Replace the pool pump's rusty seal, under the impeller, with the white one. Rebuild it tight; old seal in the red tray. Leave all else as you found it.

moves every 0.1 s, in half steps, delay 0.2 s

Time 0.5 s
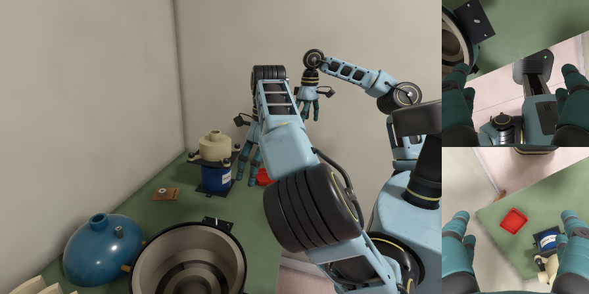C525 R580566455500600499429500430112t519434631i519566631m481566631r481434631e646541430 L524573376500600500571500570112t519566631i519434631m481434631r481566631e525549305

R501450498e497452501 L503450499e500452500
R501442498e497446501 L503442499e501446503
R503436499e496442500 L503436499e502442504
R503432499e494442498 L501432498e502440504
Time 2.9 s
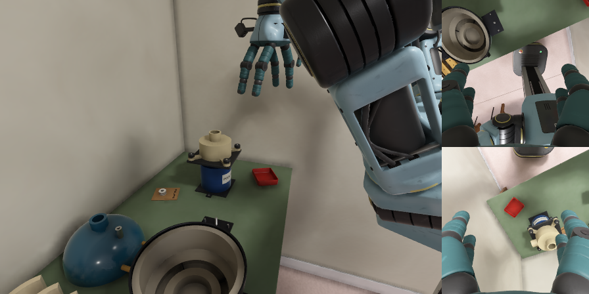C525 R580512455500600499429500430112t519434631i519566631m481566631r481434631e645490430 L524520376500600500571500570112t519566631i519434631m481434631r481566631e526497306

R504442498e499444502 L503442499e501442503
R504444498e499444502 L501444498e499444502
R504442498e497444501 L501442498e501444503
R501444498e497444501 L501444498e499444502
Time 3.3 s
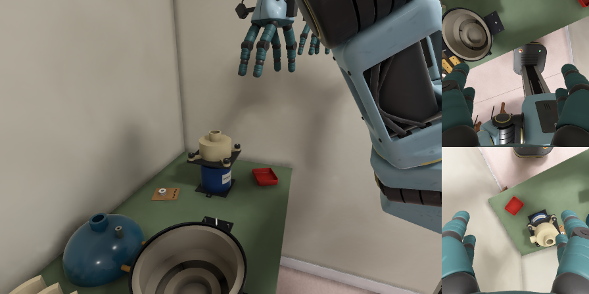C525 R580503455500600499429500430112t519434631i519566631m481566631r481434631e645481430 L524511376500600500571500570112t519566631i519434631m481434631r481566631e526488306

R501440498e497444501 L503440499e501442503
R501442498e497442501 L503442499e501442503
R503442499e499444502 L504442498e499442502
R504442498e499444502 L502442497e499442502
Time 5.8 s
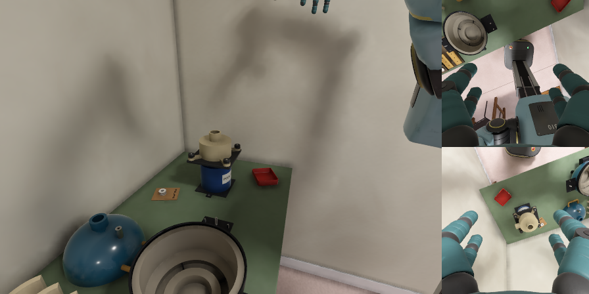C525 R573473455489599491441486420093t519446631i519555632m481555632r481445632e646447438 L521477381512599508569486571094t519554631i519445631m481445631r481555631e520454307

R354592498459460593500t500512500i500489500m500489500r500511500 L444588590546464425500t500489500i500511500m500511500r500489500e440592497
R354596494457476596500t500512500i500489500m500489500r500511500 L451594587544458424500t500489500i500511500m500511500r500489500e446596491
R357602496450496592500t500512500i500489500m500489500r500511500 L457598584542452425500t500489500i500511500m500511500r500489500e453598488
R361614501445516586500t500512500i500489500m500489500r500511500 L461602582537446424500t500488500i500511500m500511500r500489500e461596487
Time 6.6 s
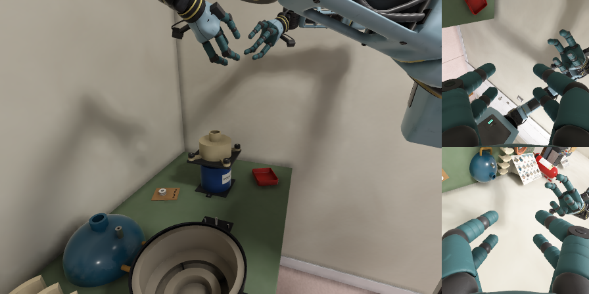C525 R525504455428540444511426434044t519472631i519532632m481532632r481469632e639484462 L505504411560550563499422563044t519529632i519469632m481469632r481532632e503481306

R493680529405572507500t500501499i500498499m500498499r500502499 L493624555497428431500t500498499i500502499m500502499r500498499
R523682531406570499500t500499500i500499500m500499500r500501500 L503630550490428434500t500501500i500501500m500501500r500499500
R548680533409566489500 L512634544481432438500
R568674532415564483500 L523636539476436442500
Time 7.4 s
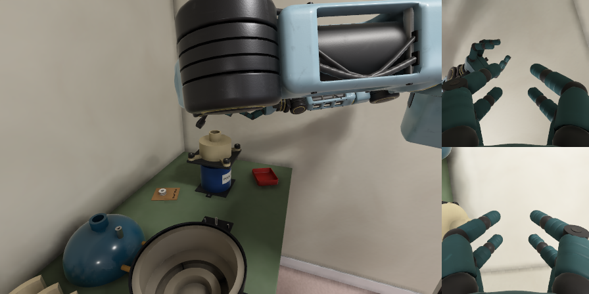C525 R522556464400501497498402519037t519474631i519526631m481526631r481474631e652540455 L502542430521521596415456528036t519526631i519474631m481474631r481526631e500507305

R635630509442550472500 L566626524458444447500e533618545
R645620504447548468500 L566622519455440445500
R653606496450548463500 L563614512453436444500
R658594488454546461500 L558606506452434442500
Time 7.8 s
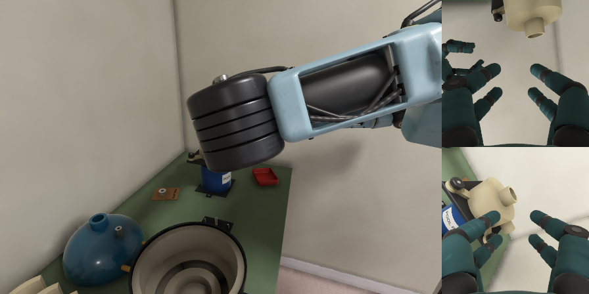C525 R541579468404519521495415553037t519474631i519526631m481526631r481474631e667557437 L509564435501537593401487506036t519526631i519474631m481474631r481526631e503524310

R663578479457544456500 L551596495450434444500
R667564470459540450500 L546586484449434446500
R670546462460538441500 L541576469448434447500
R671530456460536433500e568466468 L537564455445434448500
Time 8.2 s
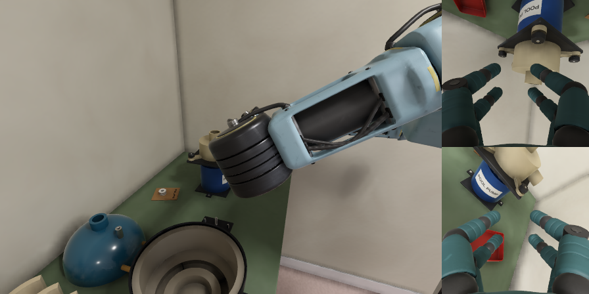C525 R565595467418546535494433574037t519474631i519526631m481526631r481474631e681561420 L518582437486561578405516471036t519526631i519474631m481474631r481526631e509537320

R672520454457540430500e555466485 L532552440443434451500
R672514452451546428500 L529538426439436454500
R667516441443554430500 L525522414437436457500
R657520430435562434500 L521506404435438460500
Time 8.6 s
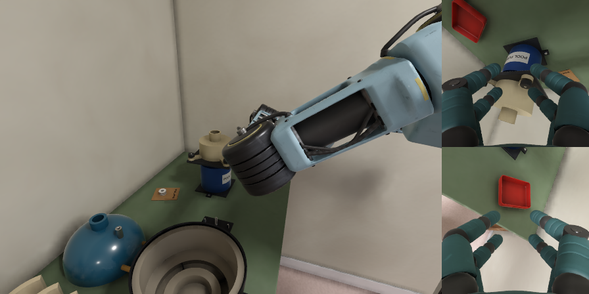C525 R593603462446577535491453588037t519474631i519526631m481526631r481474631e693556412 L524594430485584551430527434036t519526631i519474631m481474631r481526631e513542328

R630522420435562446500 L515490403440446468500
R600520419440556456500 L509480413447456475500
R561514439458538473500 L504482438464472486500
hold
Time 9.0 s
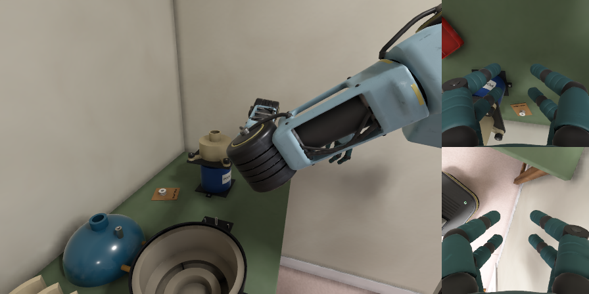C525 R619606453486598517508484598037t519474631i519526631m481526631r481474631e696555410 L528597416494598516462513408036t519526631i519474631m481474631r481526631e515543332

R510502485490508493500 L500494486
hold
hold
hold
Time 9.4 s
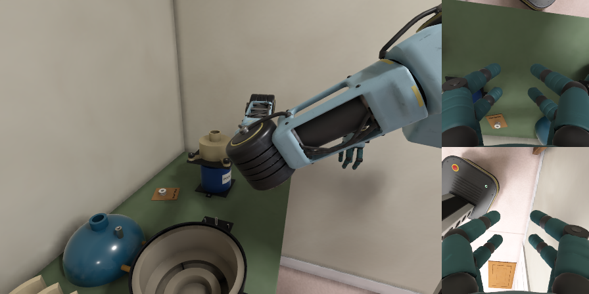C525 R627608445499600501523499597037t519474631i519526631m481526631r481474631e694556408 L529595408500600501474501403036t519526631i519474631m481474631r481526631e515542332

hold
hold
R500498496 L500500496
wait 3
R502500497
hold
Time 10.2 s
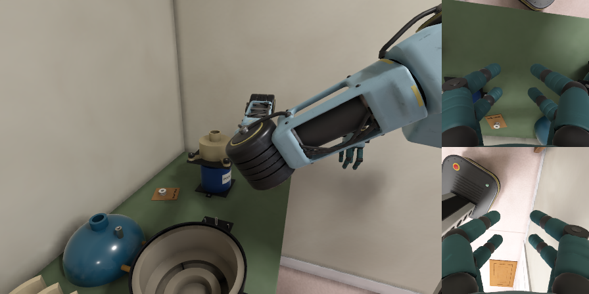C525 R627608445500600500523500597037t519474631i519526631m481526631r481474631e694556408 L529595407500600500474500403036t519526631i519474631m481474631r481526631e514542332

hold
R501494498e501494506 L499494497
R499480497e500482507 L499480497e496478502
R499462497e498466506 L499462497e496462502
R501444498e498454503 L501444498e498448503
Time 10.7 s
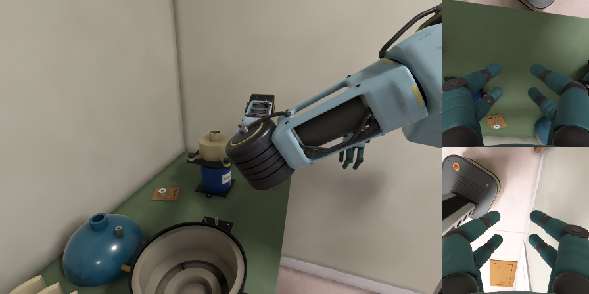C525 R627608445500600500523500597037t519474631i519526631m481526631r481474631e694556408 L529595407500600500474500403036t519526631i519474631m481474631r481526631e514542332

R501436498e498446503 L502436497e499442502
R501436498e498444503 L502436497e501442503
R501440498e498444503 L501440498e501442503
R501450498e497446501 L501450498e502446501
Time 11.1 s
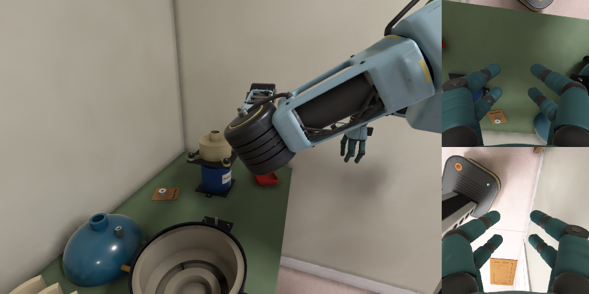C525 R627600445500600500523500597037t519474631i519526631m481526631r481474631e694550408 L529587407500600500474500403036t519526631i519474631m481474631r481526631e514536332

R501468498e498456499 L501468498e503458502
hold
L499494497
hold
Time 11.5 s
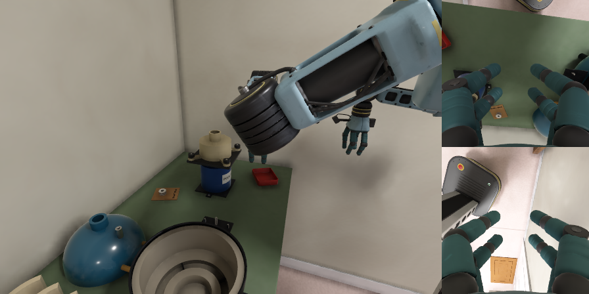C525 R627592445500600500523500597037t519474631i519526631m481526631r481474631e694541408 L529579407500600500474500403036t519526631i519474631m481474631r481526631e514527332

hold
B501500500
B506500501
B515500504
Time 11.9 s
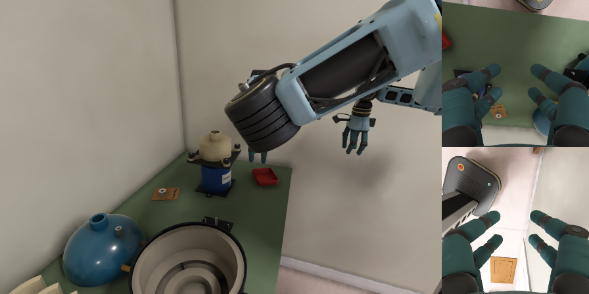C525 R627592445500600500523500597037t519474631i519526631m481526631r481474631e694540408 L529579407500600500474500403036t519526631i519474631m481474631r481526631e514526332

B524500506
B533500508
B540501509
L496502502 B547501511
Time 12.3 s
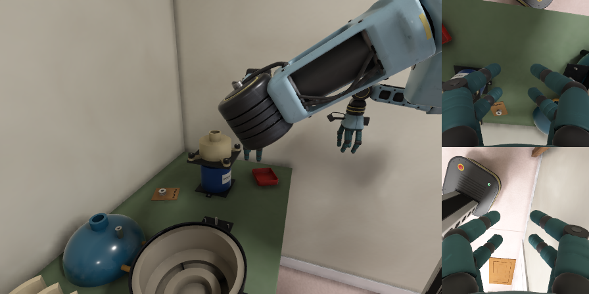C525 R622592449500600500522500597037t519474631i519526631m481526631r481474631e690540413 L524578411499600501475500403036t519526631i519474631m481474631r481526631e510526335

B552501512
B556501513
B558501513
R499498497 B559501514
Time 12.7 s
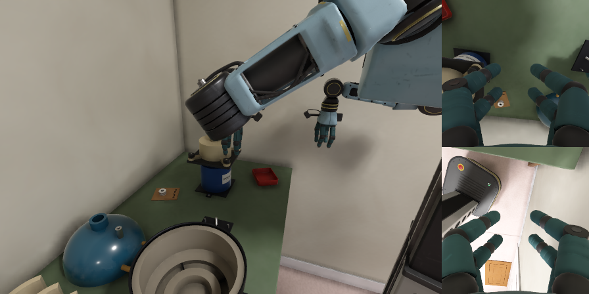C525 R603592464500600500519500598037t519474631i519526631m481526631r481474631e674540428 L507579422500600500479500402036t519526631i519474631m481474631r481526631e497526345

B559501514
B557501513
B554501512
B549501512
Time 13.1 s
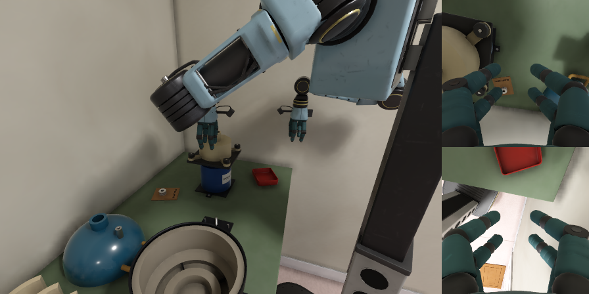C525 R581592480500600500515500599037t519474631i519526631m481526631r481474631e653540447 L486579435500600500483500402036t519526631i519474631m481474631r481526631e480526357

L503498495500500500500 B543501511
B536500509
B528500506
B520500504
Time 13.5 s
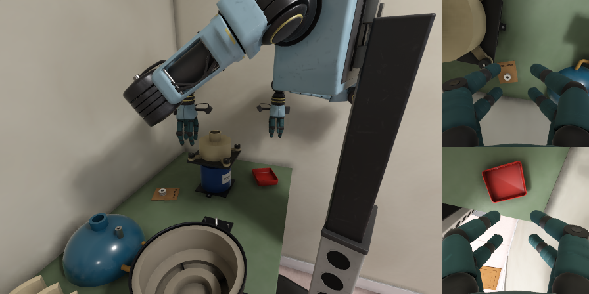C525 R562592493500600500512500599037t519474631i519526631m481526631r481474631e635540462 L468579444500600500486500401036t519526631i519474631m481474631r481526631e464526366

B511500502
hold
hold
hold
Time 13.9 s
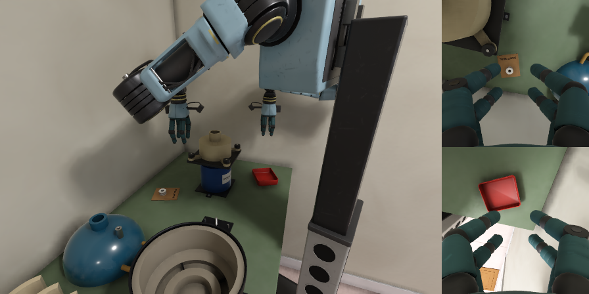C525 R555592497500600500511500599037t519474631i519526631m481526631r481474631e627539469 L462579448500600500487500401036t519526631i519474631m481474631r481526631e458526371

hold
hold
hold
hold
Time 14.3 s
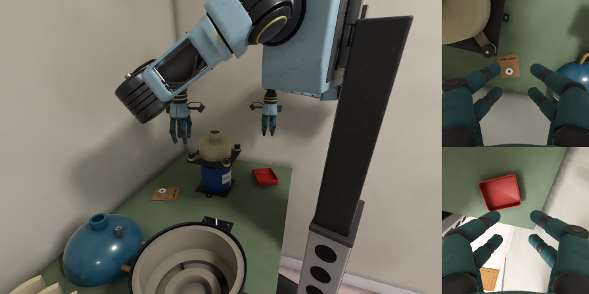C525 R556592497500600500511500599037t519474631i519526631m481526631r481474631e627540469 L463579447500600500487500401036t519526631i519474631m481474631r481526631e458526371

hold
hold
R476494489 L503506509
R446490480 L504516524500498500500
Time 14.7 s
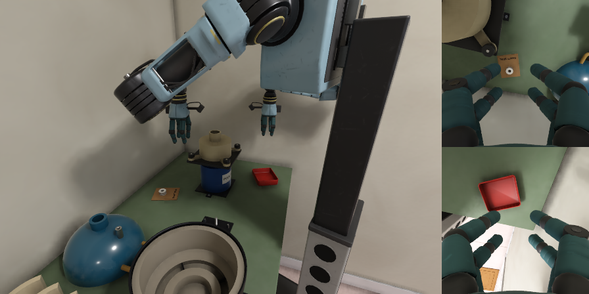C525 R556592497500600500511500599037t519474631i519526631m481526631r481474631e627540469 L463579447500600500487500401036t519526631i519474631m481474631r481526631e458526371

R412488470500498500500 L504526541500496500500
R391486463 L507534552500494500500
R380486458500496500500 L507536555
R381486456 L510534551502494501500
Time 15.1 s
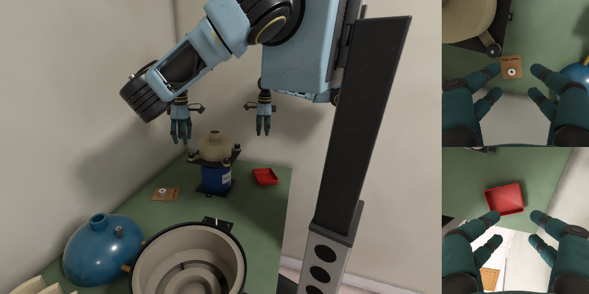C525 R547591494500600500511500599037t519474631i519526631m481526631r481474631e621543471 L463582451500600500488500401036t519526631i519474631m481474631r481526631e459526374

R395488460 L508528546
R415490466501498503500 L508522536502496501500
R445494479501498503500 L504514524
R471496486
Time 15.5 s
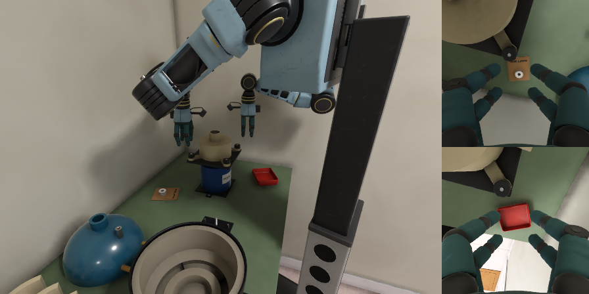C525 R529589487501600500509500600037t519474631i519526631m481526631r481474631e604550473 L464587460500600500491500400036t519526631i519474631m481474631r481526631e463527383

hold
hold
hold
R504514493500492500500 L504514493500488500500
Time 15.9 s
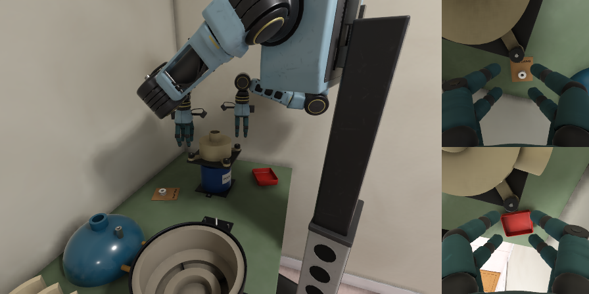C525 R524589485500600500508500600037t519474631i519526631m481526631r481474631e597551473 L464589462500600500492500400036t519526631i519474631m481474631r481526631e464527386

R505532489500486500500 L504530491500476500500
R505552489 L503550488501468498500
R505564492 L502562489501466498500
R503560495 L503560492500474500500
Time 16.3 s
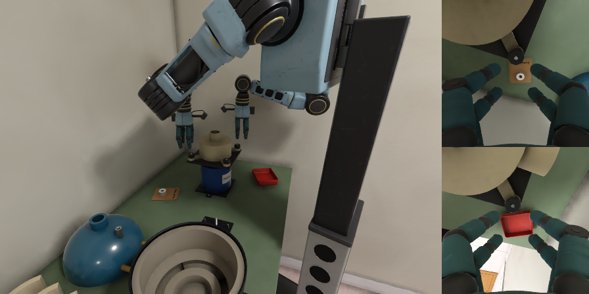C525 R524591484500600500504500600037t519474631i519526631m481526631r481474631e598551473 L464591462500600500499500400036t519526631i519474631m481474631r481526631e465528386

R502550497500498500500t500506500i500495500m500495500r500505500 L502548494t500495500i500506500m500506500r500494500
R501534498t500510500 L502534497
R501522498t500505500i500495500m500495500r500505500 L501522498t500495500
R501512498t500505500i500494500m500494500r500506500 Lt500495500i500506500m500506500r500494500
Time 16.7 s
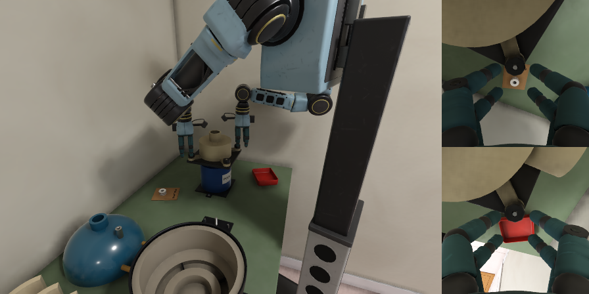C525 R524601484500600500502500600032t519476631i519525631m481525631r481476631e599551472 L465601461500600499512499401032t519524631i519476631m481476631r481524631e468532386

Rt500499500i500495500m500495500r500505500 Lt500495500i500505500m500505500
R502502501500492500500t500502499i500498499m500498499r500502499 L500502496502492501500t500494498i500510497m500510497r500490497
R502500501500482500500t500513495i500483493m500483493r500517493 L502502494502482501500t500482492i500528486m500527487r500473487
R500500504500456500500t500524489i500468483m500469483r500531483 L504502491500456500500t500473485i500541474m500537475r500463475
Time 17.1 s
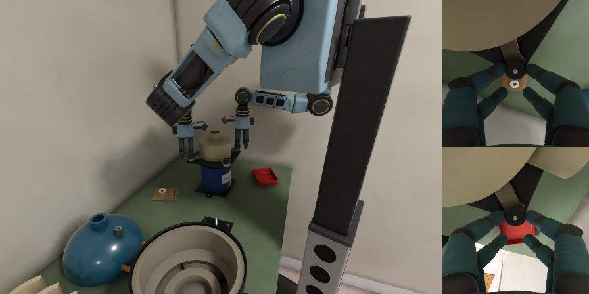C525 R524603484500600500501500600024t519480631i519520631m481519631r481482631e599551471 L465603461500600500513500401023t519519631i519480632m481482631r481517631e469532386

R499500509500430500500t500529485i500461475m500463476r500537476 L504500486500430500500t500477489i500536479m500526483r500474483
R496498514500408500500t500526486i500462476m500475483r500525483 L507498485500406500500t500481492i500532483m500517490r500483490
R495498516500400500500t500520491i500470484m500482489r500518489 L508498484500400500500t500486495i500524489m500512494r500488494e510518485
R495498511500424500500t500507498i500489496m500494497r500506497 L508498488500424500500t500495498i500509497m500504498r500496498e507512490
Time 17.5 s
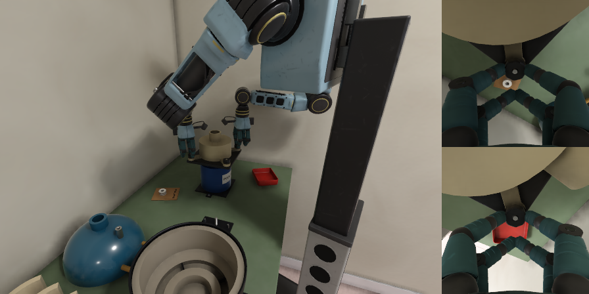C525 R524603485500600500476500597019t519483630i519518630m481505626r481495626e600550474 L465603460500600500537500407019t518517630i519482631m481495626r481505626e470534385

R496496507500456500500t500499500i500501500m500501500r500499500 L505498492500456500500t500501500i500499500m500499500r500501500
R499496502500482500500t500497500i500504500m500503500r500497500 Lt500503500i500497500m500497500r500503500
R500498500t500496500i500506500m500505500r500495500 Lt500504500i500495500m500496500r500504500
Rt500495500i500507500m500511502r500488502 Lt500507500i500495500m500488502r500512502
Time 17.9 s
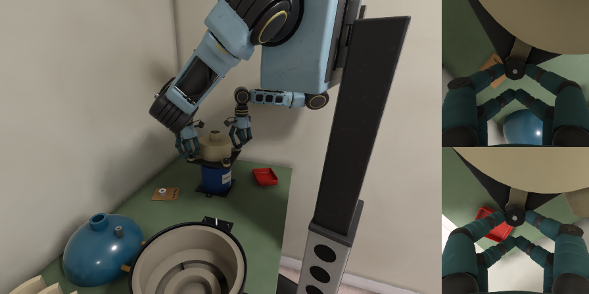C525 R523603487500600500441500581023t519480630i519519630m481507626r481494626e600548482 L466603458500600500570500429023t518519630i519480631m481493627r481507627e471536382

Rt500494501i500504501m500513504r500486504 Lt500505500m500487503r500514503
Rt500498501m500512504r500487504 Lt500502501i500498500m500487504r500513504
Rm500509503
Rr500495502 L501500498m500495502r500505502
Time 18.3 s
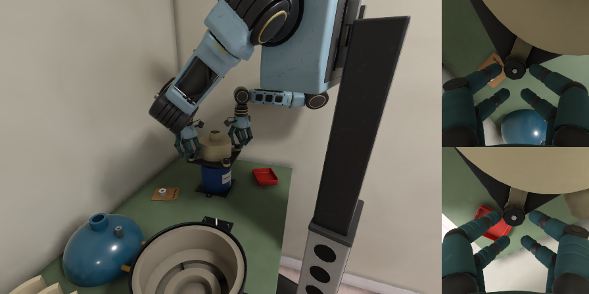C525 R523603487500600500440500580035t519474631i519525631m481517629r481483629e599547482 L466603458500600500571500430034t518525630i519475631m481483629r481517629e471536382

L499500497
R506500502m500502501 L496500495m500498500r500502500
R511500505t500501499i500499499m500501500 L492500490500502500500t500499500i500501500m500501500r500499500
R521500509500506500500t500507498i500489497m500491498r500510497 L483500486500514500500t500494499i500509498m500509498r500491498
R525498509500514500500t500503500i500496500m500497500r500502500 L478498486500528500500t500497500i500504500m500502500r500498500
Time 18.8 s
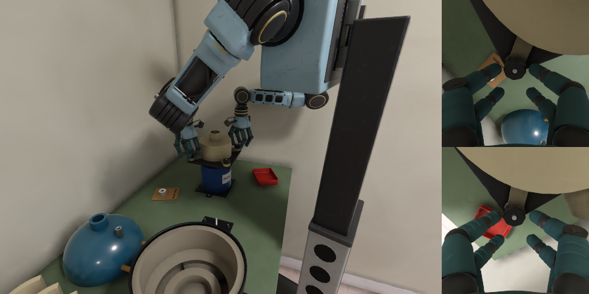C525 R523603487500600500440500580034t519475631i519525631m481524631r481476631e600547482 L466603458500600500571500429033t518524631i519475631m481477631r481524631e471536382

R522498507500518500500t500508498i500487496m500487496r500514496 L478498493500540500500t500492498i500512497m500511497r500489497
R514498497500520500500t500498501i500501501m500501501r500499501 L485498505500542500500t500501501i500499501m500498501r500502501
R501500477t500499501i500503501m500503501r500497501 L498500525500532500500
R486500455 L513500542t500503501i500495501
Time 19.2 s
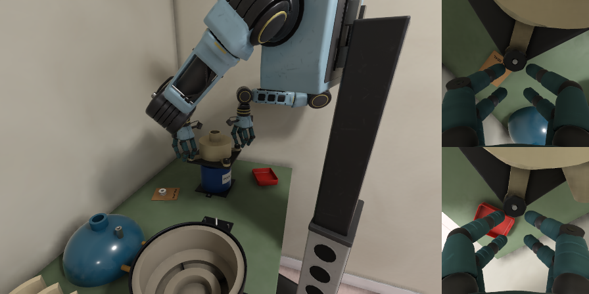C525 R526603488500600500444500583023t519480630i519519630m481519630r481481630e603547482 L463603456500600500562500422023t518520631i519481631m481481630r481519630e469535381

R458500458500504500500 L543498537
R437498476 L564496520
R456500512500500500500i500494499e455502511 L544498483m500499500r500501500
R495498544i500494499 L504500453t501495499
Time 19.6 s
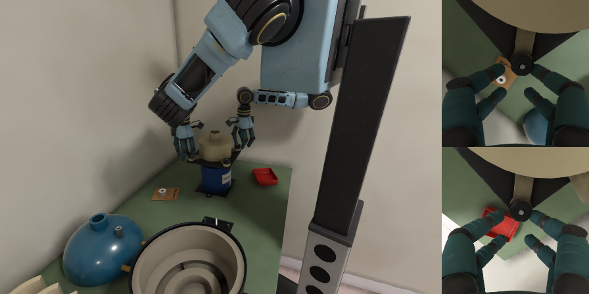C525 R525603485500600500450500586032t519479631i519527632m481521631r481479631e601548480 L464603461500600499551499414032t518527632i519479631m481480631r481521631e470534386

R546498544i500498500 L456500450t500499500
R570498521 L435500472
R551498488 L454500508i500506499
R508500458t499506498 L498498544500500500500i500507499
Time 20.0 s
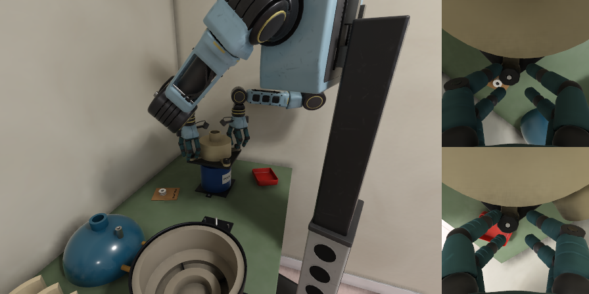C525 R521603488500600500450501587032t520473632i519521631m481521631r481479631e598548482 L467603458500600500550500414032t519521631i519473632m481479631r481521631e470535382

R457500456t500502499 L544498545i500503500
R433500475t499500500 L567498525i500501500
R451498509t500499500 L548498485t501495499
R494496542i500495498 L504498453t501495499
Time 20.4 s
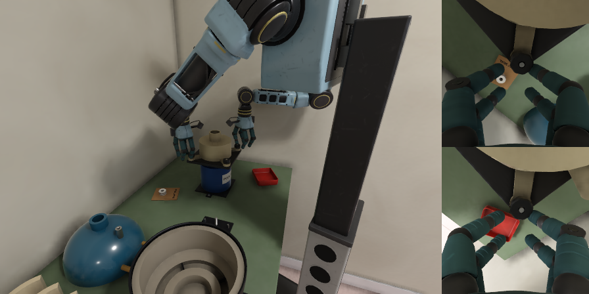C525 R526603485500600501450500587030t519480631i519526632m481521631r481479631e602547481 L463603461500600499550499414031t518526632i519479631m481479631r481521631e471534386

R544496543i500498499 L457498448t500499499e470496454
R571498522 L436498470
R551500488t499506499 L455500511
R509500456t499506499 L497500546i500507499
